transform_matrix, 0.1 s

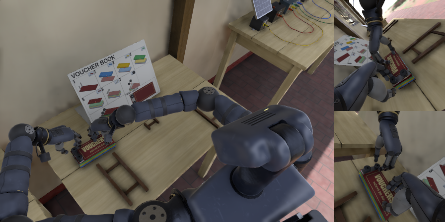R 523 232 55, -4 8 -100, 73 68 2, 37, tips 14 20 123, 21 69 124, 3 75 124, -12 75 122, -27 77 109. L 529 349 64, 2 -5 -100, -23 97 -5, 29, tips 15 -26 125, 24 -70 126, 6 -68 125, -10 -40 66, -22 -39 60. Base. Camera -34 313 928, 52 -37 -77, -47 -88 10
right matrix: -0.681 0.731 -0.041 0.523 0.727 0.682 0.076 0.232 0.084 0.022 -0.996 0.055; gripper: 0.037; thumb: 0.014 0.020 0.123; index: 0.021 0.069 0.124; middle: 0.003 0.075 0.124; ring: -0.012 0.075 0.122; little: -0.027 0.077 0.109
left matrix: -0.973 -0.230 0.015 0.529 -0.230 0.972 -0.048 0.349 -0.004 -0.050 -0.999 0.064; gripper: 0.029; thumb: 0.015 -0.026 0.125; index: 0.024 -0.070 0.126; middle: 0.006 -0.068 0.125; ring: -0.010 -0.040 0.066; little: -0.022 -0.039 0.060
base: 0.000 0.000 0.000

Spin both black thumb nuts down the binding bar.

right matrix: -0.679 0.733 -0.042 0.523 0.729 0.680 0.078 0.233 0.085 0.023 -0.996 0.033; gripper: 0.020; thumb: 0.016 0.032 0.122; index: 0.021 0.066 0.124; middle: 0.004 0.071 0.125
left matrix: -0.973 -0.229 0.010 0.478 -0.229 0.972 -0.049 0.338 0.002 -0.050 -0.999 0.062; gripper: 0.028; thumb: 0.015 -0.025 0.125; index: 0.024 -0.068 0.125; little: -0.021 -0.039 0.060
base: 0.000 0.000 0.001
